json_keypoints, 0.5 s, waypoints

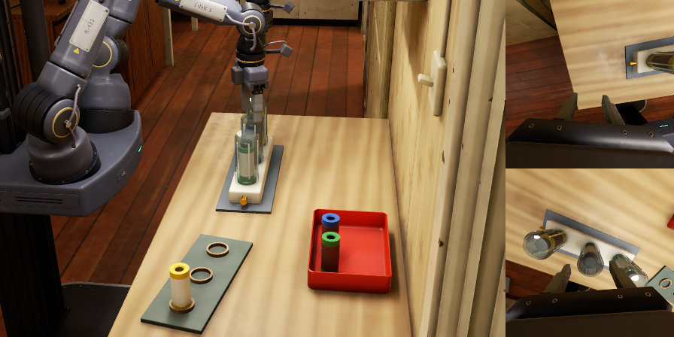R 480 25 180, 0 0 -100, 46 -89 0, 72. L 456 352 212, 0 0 -100, -26 -97 0, 46. Base. Camera 700 -1549 839, -12 88 -46, 99 13 -1
{"right": {"points": [480.0, 24.6, 300.4, 459.0, 65.6, 180.3, 501.5, -16.2, 180.4]}, "left": {"points": [456.4, 351.8, 331.7, 447.5, 319.8, 211.8, 464.5, 383.3, 211.7]}, "base": [0.0, 0.0, 0.000]}

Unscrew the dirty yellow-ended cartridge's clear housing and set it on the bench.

{"right": {"points": [478.2, 127.1, 317.8, 452.6, 165.7, 197.9, 503.9, 89.1, 197.7]}, "left": {"points": [456.5, 351.8, 331.7, 447.7, 319.9, 211.7, 464.6, 383.4, 211.6]}, "base": [0.1, 0.0, 0.000]}
